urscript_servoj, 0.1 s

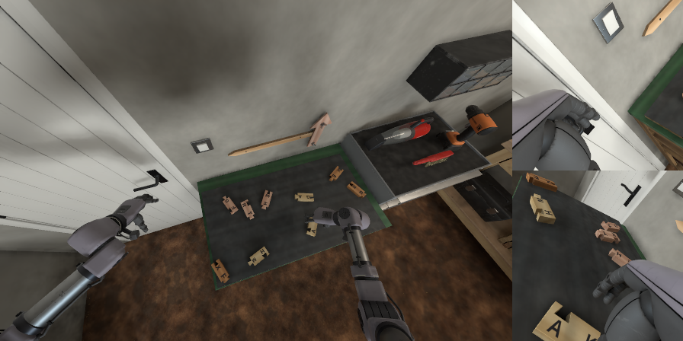R joints -1 19 82 56 -74 -81, 381 -304 947, 0 0 -100, 33 94 0, 79, tips 15 -1 125, 25 93 126, 5 94 125, -11 40 66, -27 38 59. L joints -35 63 125 22 -46 46, 377 422 1165, 0 0 -100, -100 0 0, 96, tips 15 12 123, 26 -105 124, 5 -106 125, -16 -106 122, -40 -102 103. Torso joints 753. Base. Head 0 63. Camera 223 0 1846, 45 0 -89, 0 -100 0
servoj([-0.0109, 0.3315, 1.4369, 0.9777, -1.2878, -1.4134]) # right
rq_move(45) # right
set_thumb([0.015, -0.001, 0.125]) # right
set_index([0.025, 0.093, 0.126]) # right
set_middle([0.005, 0.094, 0.125]) # right
set_ring([-0.011, 0.040, 0.066]) # right
set_little([-0.027, 0.038, 0.059]) # right
servoj([-0.6114, 1.1004, 2.1847, 0.3923, -0.7994, 0.7986]) # left
rq_move(0) # left
set_thumb([0.015, 0.012, 0.123]) # left
set_index([0.026, -0.105, 0.124]) # left
set_middle([0.005, -0.106, 0.125]) # left
set_ring([-0.016, -0.106, 0.122]) # left
set_little([-0.040, -0.102, 0.103]) # left
set_torso([0.753])
set_base([0.000, 0.000, 0.0000])
set_head([-0.0015, 1.0993])

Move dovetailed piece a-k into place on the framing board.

servoj([-0.0017, 0.3226, 1.4033, 0.9727, -1.2723, -1.4376]) # right
rq_move(69) # right
set_thumb([0.015, 0.003, 0.125]) # right
set_index([0.025, 0.089, 0.125]) # right
set_middle([0.005, 0.089, 0.125]) # right
set_ring([-0.011, 0.040, 0.067]) # right
servoj([-0.6103, 1.0994, 2.1845, 0.3940, -0.7999, 0.7968]) # left
set_base([0.000, 0.000, 0.0004])
